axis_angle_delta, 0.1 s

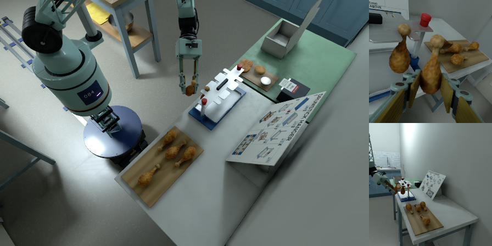R 562 337 104, 58 -62 -53, -61 -76 22, 42. Base. Camera 982 -157 956, -32 35 -88, 74 67 -1

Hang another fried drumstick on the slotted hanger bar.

position: 0.9 2.9 -0.4; rotation: 0.01 -0.61 0.80 9.6; gripper: 3.5
base: 0.0 0.0 0.0
